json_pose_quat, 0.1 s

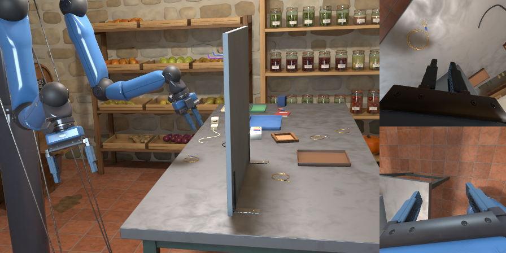R 403 -491 983, 29 -20 -94, -93 -28 -23, 94. L 587 179 959, 40 7 -92, 70 62 35, 26. Base. Camera 1017 -1584 1394, -24 94 -24, 97 24 -5
{"right": {"position": [0.403, -0.491, 0.983], "rotation": [0.010, -0.780, 0.600, -0.177], "gripper": 0.094}, "left": {"position": [0.587, 0.179, 0.959], "rotation": [0.168, 0.421, 0.883, 0.118], "gripper": 0.026}, "base": [0.000, 0.000, 0.000]}

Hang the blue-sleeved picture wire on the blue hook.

{"left": {"position": [0.573, 0.185, 0.924], "rotation": [0.166, 0.337, 0.926, 0.039]}}
